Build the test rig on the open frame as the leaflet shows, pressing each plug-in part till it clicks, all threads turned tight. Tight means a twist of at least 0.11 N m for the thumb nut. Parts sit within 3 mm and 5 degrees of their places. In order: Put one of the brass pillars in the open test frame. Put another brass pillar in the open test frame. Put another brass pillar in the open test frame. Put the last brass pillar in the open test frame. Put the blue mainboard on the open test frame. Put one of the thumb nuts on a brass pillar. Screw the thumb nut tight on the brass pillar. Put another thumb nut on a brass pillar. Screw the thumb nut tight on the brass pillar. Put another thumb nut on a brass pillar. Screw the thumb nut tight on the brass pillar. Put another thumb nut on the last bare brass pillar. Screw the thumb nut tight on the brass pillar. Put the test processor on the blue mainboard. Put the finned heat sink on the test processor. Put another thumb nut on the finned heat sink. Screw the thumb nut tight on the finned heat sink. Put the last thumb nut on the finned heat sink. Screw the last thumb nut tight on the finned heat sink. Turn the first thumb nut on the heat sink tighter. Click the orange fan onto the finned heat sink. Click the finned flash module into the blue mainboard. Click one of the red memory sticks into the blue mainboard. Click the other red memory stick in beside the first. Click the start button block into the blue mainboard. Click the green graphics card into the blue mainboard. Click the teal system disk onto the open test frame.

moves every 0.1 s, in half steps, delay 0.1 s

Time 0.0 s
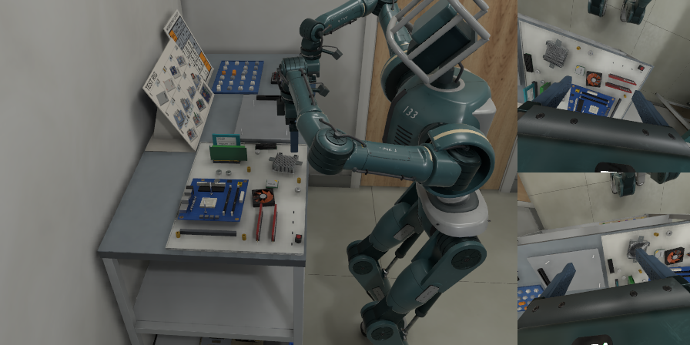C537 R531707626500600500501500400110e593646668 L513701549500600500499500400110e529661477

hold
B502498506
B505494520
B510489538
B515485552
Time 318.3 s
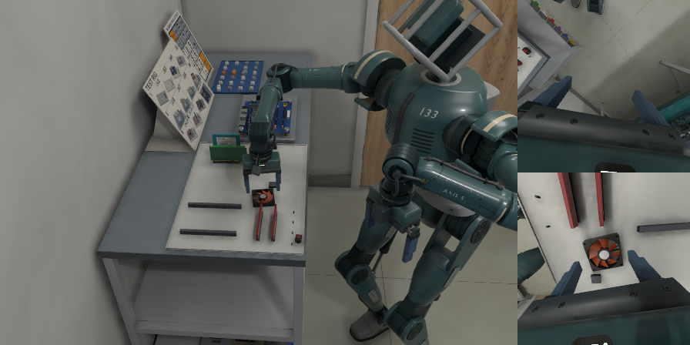C537 R489753555501600500400501492084e506694628 L558701446499600500550500413110e627668422

hold
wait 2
R500506500500498502500
R500514500
R500526500
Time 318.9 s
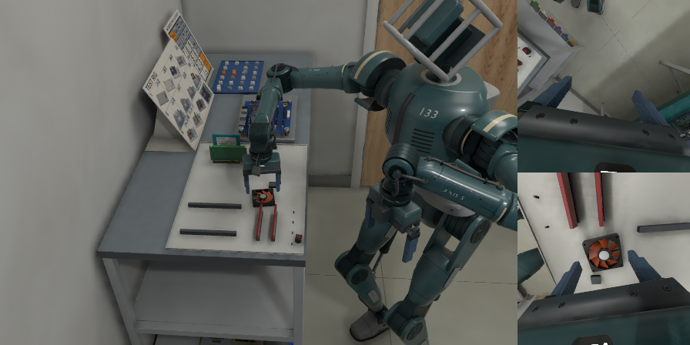C537 R489754555500600500400500492084e506694628 L558701446499600500550500413110e627668422

R498532500
R498528500
R500520500
R500512500
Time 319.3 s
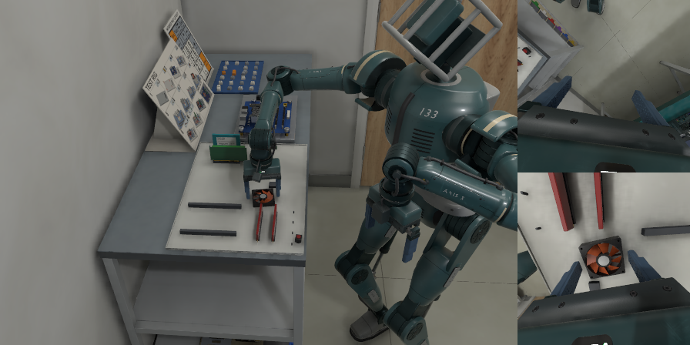C537 R489759555500600500400500492084e506696627 L558701446499600500550500413110e627668422

R500506500
hold
R500500500498500500460
R500500500498500500460
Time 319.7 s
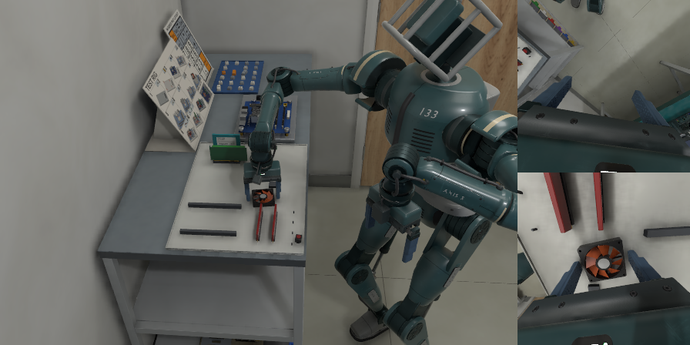C537 R489761555500600500400500492084e507697627 L558701446499600500550500413110e627668422

R500500500500500500460
R500500500500500500460
R500500500500500500490
R500500500500500500490
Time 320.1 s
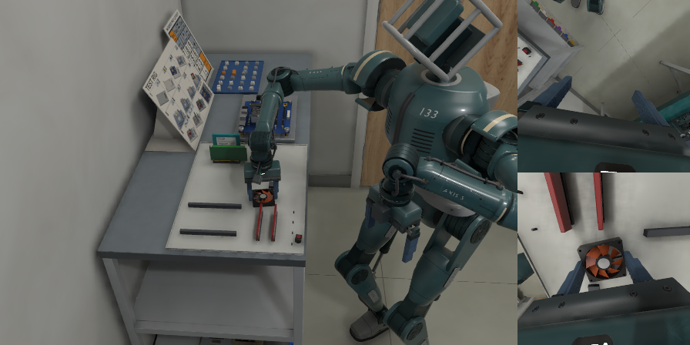C537 R489761555500600499400500492069e507697628 L558701446499600500550500413110e627668422

R500500500500500500490
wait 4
R500488500e498488502
R500472502
R499446510
R499426522
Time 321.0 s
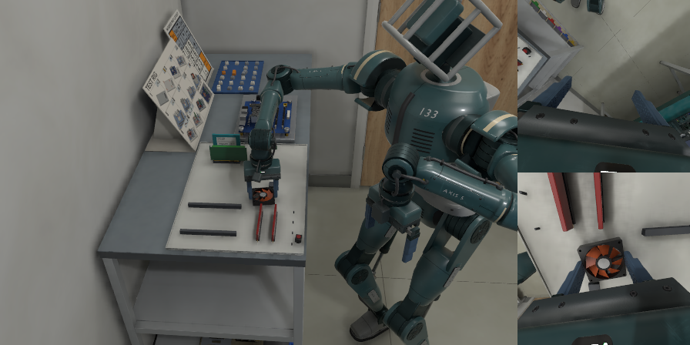C537 R489758555500600499400500492069e506695628 L558701446499600500550500413110e627668422

R498416546500502500500
R498420570500504500500
R497440598502506500500
R498464618502506498500
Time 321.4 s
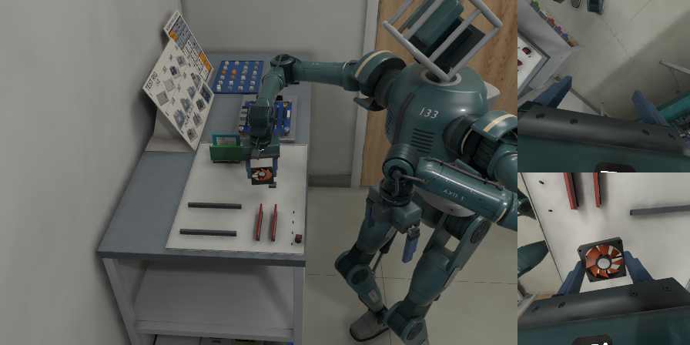C537 R489742564499600499400499493069e510688637 L558701446499600500550500413110e627668422

R499484628500506498500
R499496632500506500500
R497500634500506500500
R499500634502506500500
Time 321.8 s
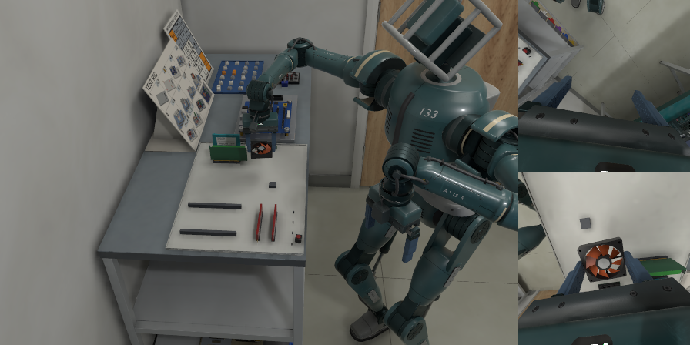C537 R489737587500600499400500497069e526683656 L558701446499600500550500413110e627668422

R497500634502506500500
R497500634500506500500e584480544
R499500634500506500500
R499500632500506500500
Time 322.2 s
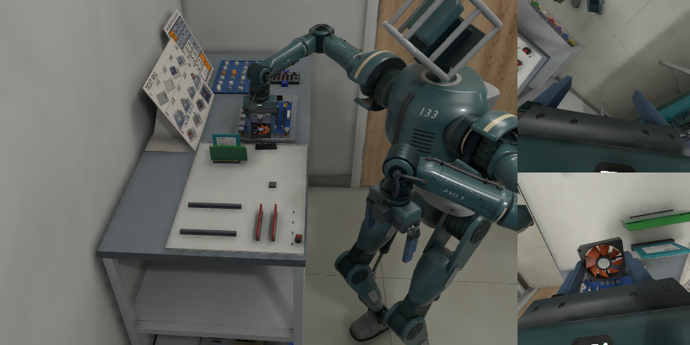C537 R488738619500600499400500502069e545677668 L558701446499600500550500413110e627668422

R499500632502506500500
R499500628502506500500
R500500610e534496508
R499500590500504500500e520504505
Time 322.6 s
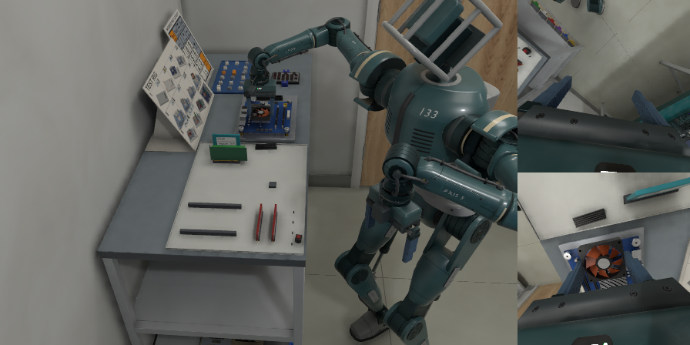C537 R488738643500600499400500506069e559674672 L558701446499600500550500413110e627668422

R497504562
R500508538
R499514518
R500518506
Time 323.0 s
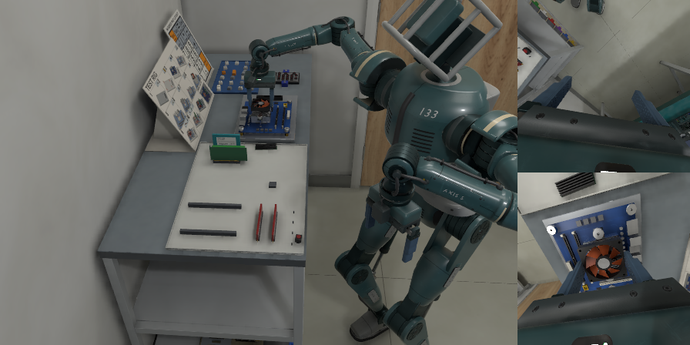C537 R488739661500600498400500508069e562674673 L558701446499600500550500413110e627668422

R500514498
R500506498
hold
hold
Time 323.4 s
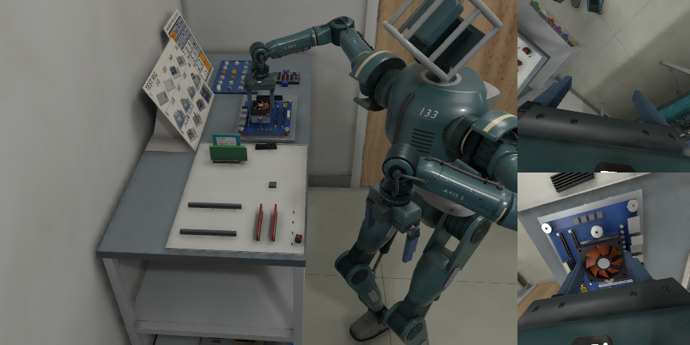C537 R488741662499600498400500508069e562674673 L558701446499600500550500413110e627668422

hold
R500504500
R500508498
R500510500
R500508500
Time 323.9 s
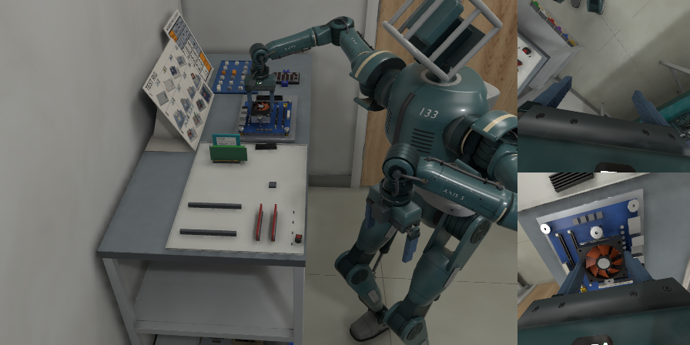C537 R488742662499600498400500508069e561674673 L558701446499600500550500413110e627668422

R500504500
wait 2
R500502500
R500502502502502500500
R500504502
